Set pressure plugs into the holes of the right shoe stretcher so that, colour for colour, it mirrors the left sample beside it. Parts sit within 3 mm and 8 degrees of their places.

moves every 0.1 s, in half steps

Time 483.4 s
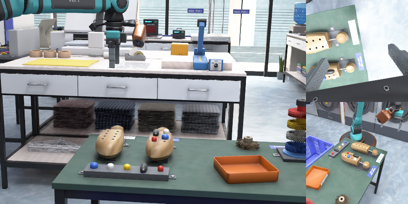C513 R463555646500600500506500600110

R497496499
R499500490
R503504476499500498497
R509512449500500494500
R516520419499500492495
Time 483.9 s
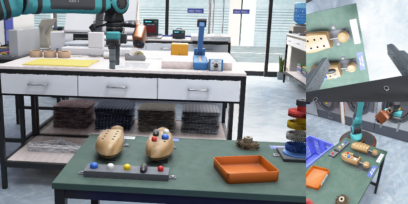C513 R464556643501600500506500600107

R522528392500502487500
R527532372500502485492
R529536365498502482500
R529536361498500482492
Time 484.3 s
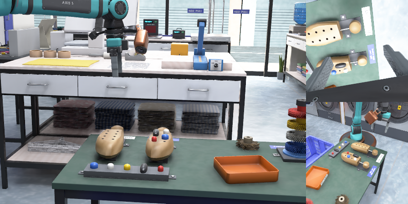C513 R468562626508600500506500600094

R531538360498500480500
R531538360498502480493
R531538360498502480500
R531538360498502480494
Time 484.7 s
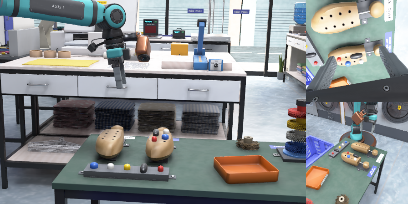C513 R473568604518598499507499600079

R531540360497502478500
R531542360497502478497
R532546362497502478500
R532548364498502480500
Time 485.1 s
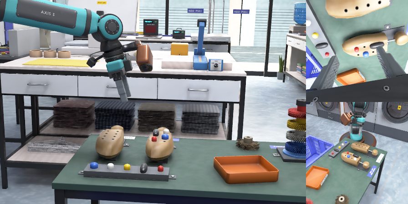C513 R478574585527596498508499600070

R533552366498502480500
R534558368498502480500
R533566372496502480500
R533574378496502480500
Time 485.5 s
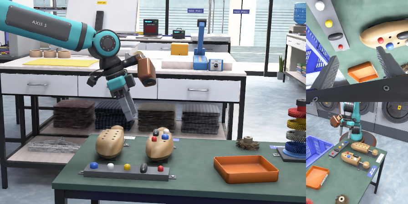C513 R485585561538592497509499600070

R532586395496500482500
R530600417496500482500
R526600443498500486500
R519590469499502490500
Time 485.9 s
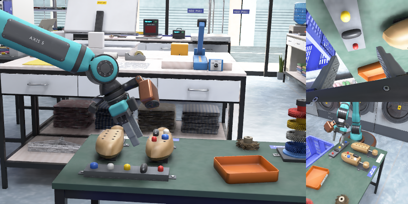C513 R489597548546589496509500600070

R512566486
R506544494
R501524497499500498500
R499510498
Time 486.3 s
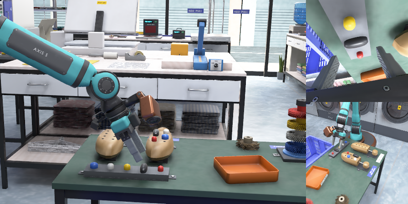C513 R492609545549587495509500600070

hold
hold
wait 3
R497494499
hold
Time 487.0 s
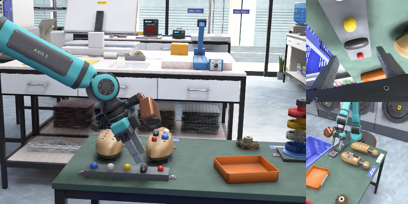C513 R491609545549587495509500600070

hold
hold
R500500500
R502510499
R506522500500500500495
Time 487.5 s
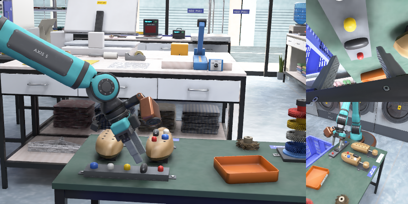C513 R492610545549587495509500600069

R512534498
R515540500
R513536500
R508526499
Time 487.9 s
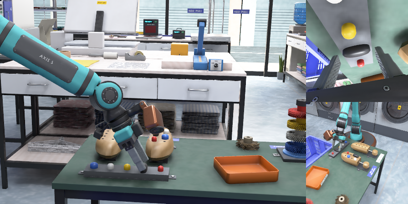C513 R494616545549587495509500600065

hold
hold
hold
R499498498500500500460
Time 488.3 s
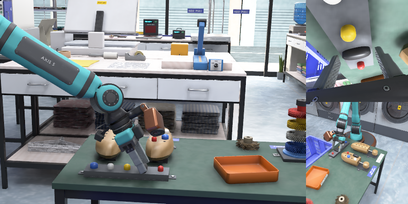C513 R494617545549587495509500600065

R499498498500500500460
R499498498500500500460
R498498501500500500490
R498498501500500500490
R498498501500500500490
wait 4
R499488498
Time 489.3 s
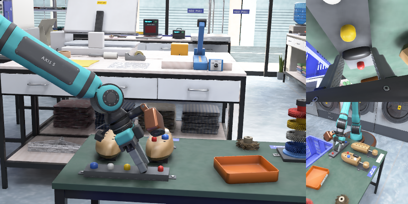C513 R494617545549587495509500600050

R497476499
R497450499
R497428503
R491404518
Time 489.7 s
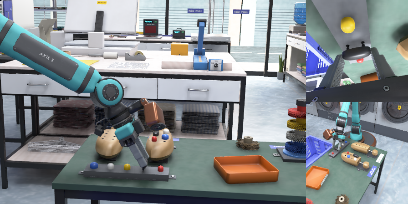C513 R494611545549587495509500600050

R483396539
R469410568
R458434593
R450462612
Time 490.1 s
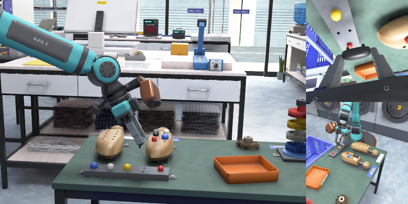C513 R491597554549587495509500600050

R446482622
R444492627
R444496627
R444498627
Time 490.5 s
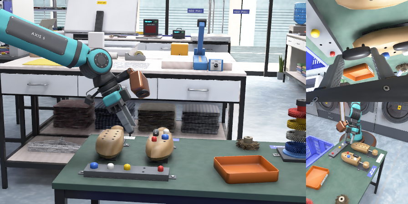C513 R482595574549587495510501600050

R444498627
R444502623
R448508613
R459518590
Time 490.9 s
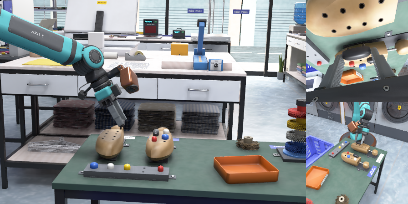C513 R474596593549587495510501600050

R472526563
R484526535
R490518516
R495508504
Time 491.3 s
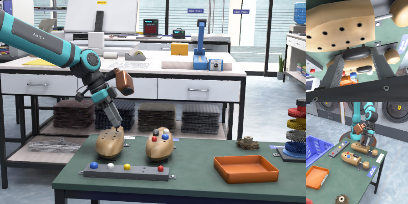C513 R470600601549587495509500600050

hold
hold
hold
hold
R499502498
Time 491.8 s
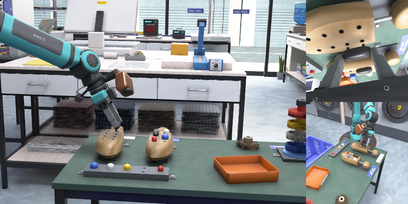C513 R470600602549587495509500600050

R499508498
R499512498
R497514499
R497514499
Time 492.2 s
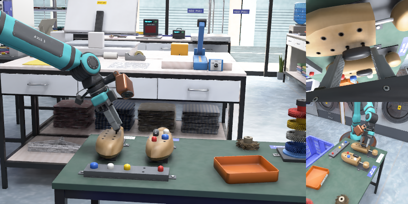C513 R470602602549587495509500600050

R497516499
R497516499
R499516498
R499510498
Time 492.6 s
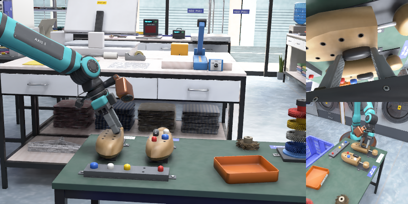C513 R470605601549587495509500600050

hold
hold
R497500499500500500510
hold
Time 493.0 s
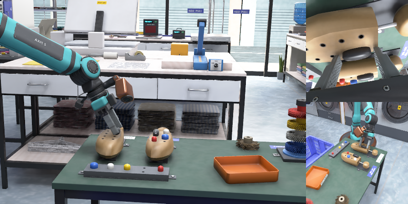C513 R470606601549587495509500600060

hold
hold
hold
R499498498
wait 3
R497482499
R500466494500500500497
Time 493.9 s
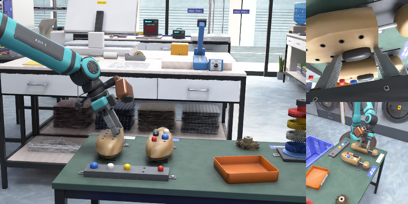C513 R470606601549587495509500600060

R512450473500498500500
R529444445500496500480
R547456412499492498500
R560474391499488498500
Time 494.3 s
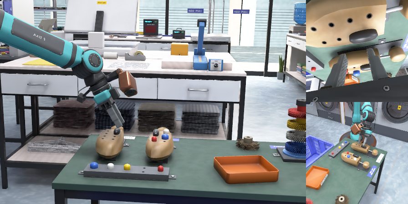C513 R474598595549587496507500600037

R568490378499486498500
R571500373500484500500
R570502371500482500500
R570504369499482498497
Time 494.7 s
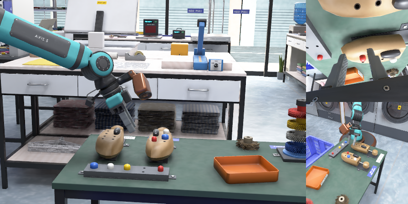C513 R485598576548587501499500600037

R570504369499482498500
R570508371499484498500
R570520377499484498500
R565532387499486498500
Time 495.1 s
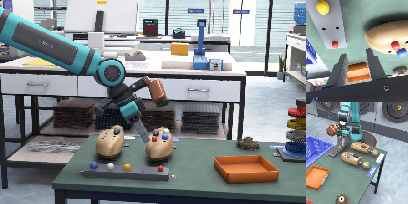C513 R497600556548587506489500599034

R552546412499490498500
R536552440499492498500
R519544469
R508530487
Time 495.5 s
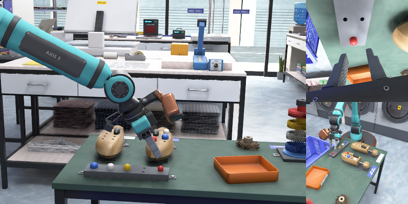C513 R504607544548587508483500599034

R503514495
hold
hold
hold
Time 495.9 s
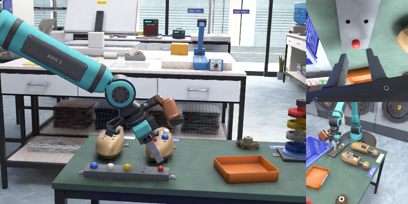C513 R505609544549587508483500599034

hold
R502508499
R504520501500500500495
R509534501
R511540503
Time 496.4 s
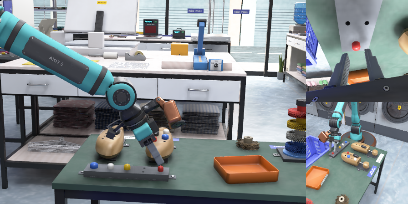C513 R505612544549587508483500599029

R511534501
R507522502
R502510499
R500504500
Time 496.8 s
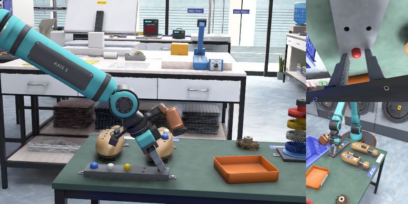C513 R507617544549587508483500599029

hold
R500498500500500500471
hold
hold
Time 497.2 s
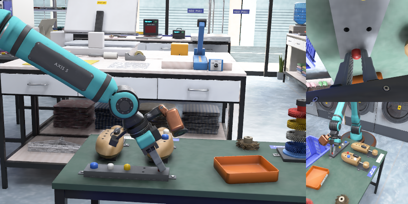C513 R507617544549587508483500599016

R497498499
hold
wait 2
R497486499
R498474501
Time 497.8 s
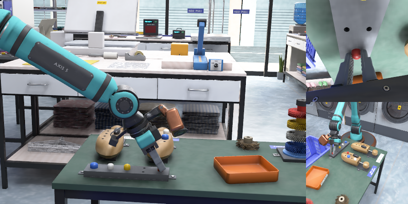C513 R507617544549587508483500599015

R498446501
R495424504
R480402517
R463394535
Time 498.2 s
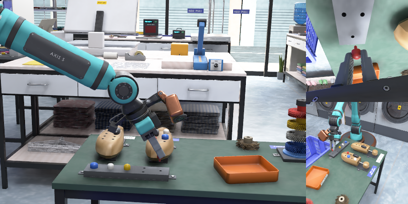C513 R506605546549587508483500599015

R437412560
R419438580
R406468595
R402486600
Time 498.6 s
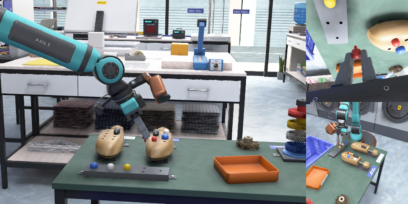C513 R493596558549587508483501599015

R398494602
R398498602
R399502599
R404506593
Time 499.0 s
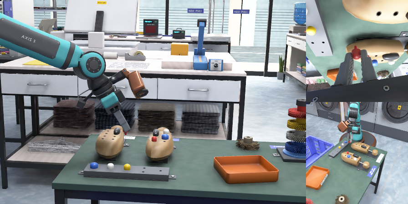C513 R478596574549587508483501599015

R421516575
R444524555
R466526532
R484522516
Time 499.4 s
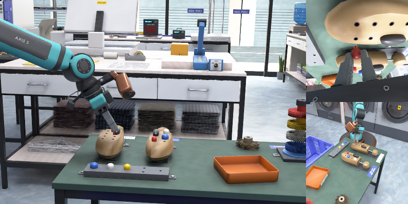C513 R469599583549587508483500599015

hold
hold
hold
hold
R497502499
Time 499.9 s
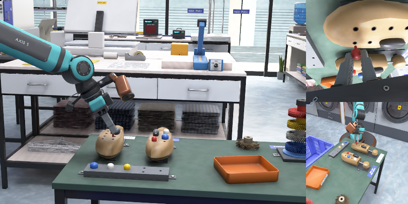C513 R469601583549587508483500599015

R497506499
R497510499
R497512499
R497514499
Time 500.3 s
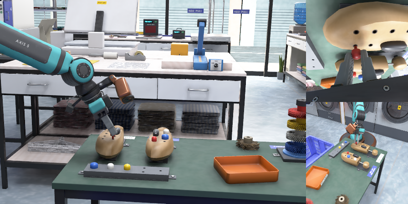C513 R468603583549587508483500599015

R497514499
R497516499
R497514499
R497510499
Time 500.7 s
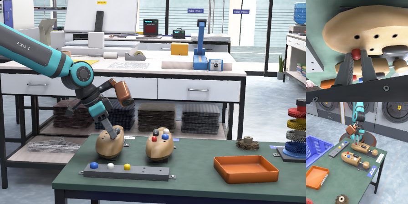C513 R468606583549587508483500599015

hold
hold
R497500499500500500510
hold
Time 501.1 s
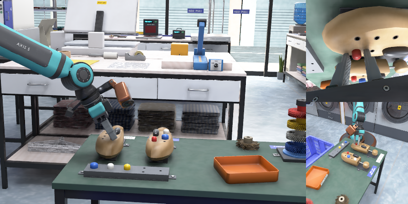C513 R468606583549587508483500599025

hold
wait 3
R500484500
R499470496
R488454476
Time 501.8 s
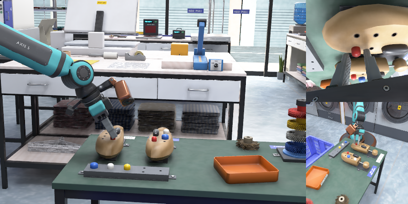C513 R468604583549587508483500599025

R479446452501500502513
R464456419
R455476397501500502504
R447496380
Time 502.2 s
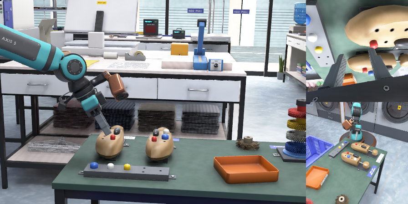C513 R463598571548587509483500599042

R446512377499500503500
R450528384
R457544398
R470552426
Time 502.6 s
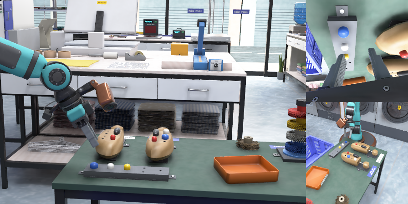C513 R456603553547588509483500598042

R483552453
R490540476
R496526489
R497514497
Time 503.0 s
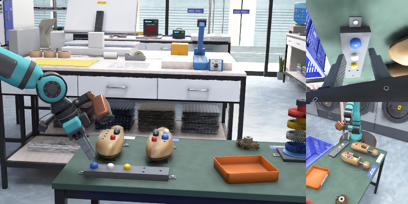C513 R455609548547588508483500599042

hold
hold
hold
hold
R502508499
